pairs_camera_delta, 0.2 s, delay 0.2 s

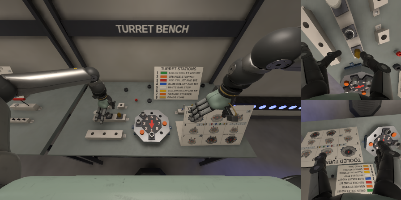R 264 68 457, 0 64 77, -100 0 0, 126, tips 0 -75 145, 23 74 147, 0 74 147, -23 74 147. L -291 79 725, -1 65 76, 46 -67 58, 47, tips 0 33 144, 23 -102 130, 0 -32 146, -23 -103 129. Base. Head 0 50. Camera 749, 0 -64 -77

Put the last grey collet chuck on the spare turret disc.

R: position x=+0 y=+0 z=+0 rotation rx=+0.1 ry=+0.0 rz=+0.0 index index_x=+0 index_y=+0 index_z=+0 middle middle_x=+0 middle_y=+0 middle_z=+0 ring ring_x=+0 ring_y=+0 ring_z=+0 | L: position x=-37 y=+8 z=+26 rotation rx=+0.1 ry=-6.5 rz=-8.1 grip=+1 thumb thumb_x=+0 thumb_y=+0 thumb_z=+0 index index_x=+0 index_y=-1 index_z=+0 middle middle_x=+0 middle_y=+0 middle_z=+0 ring ring_x=+0 ring_y=-1 ring_z=-1 | base forward=+0 left=+0 turn_left=+0.0 | head pan=+0.1 tilt=-0.1
